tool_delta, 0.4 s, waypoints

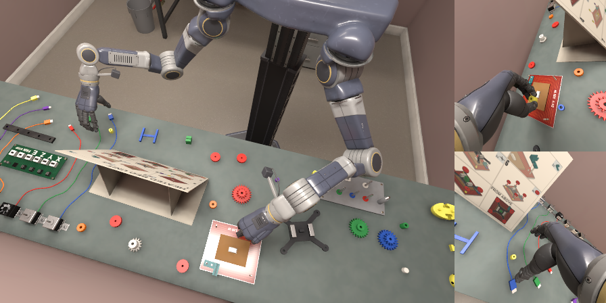R -468 806 573, 0 100 0, -24 0 -97, 96, tips 15 -12 123, 21 106 124, 4 106 125, -13 107 122, -28 104 102. L 92 782 149, 0 100 0, 89 0 46, 8, tips 15 -33 124, 24 -56 125, 6 -57 125, -10 -43 56, -22 -42 51. Base. Camera 921, 3 88 47, 100 -3 0

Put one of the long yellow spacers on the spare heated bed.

R500500500 L383456548500499520492t501490497i499505499m500503499r500500500l501501501 B500500500
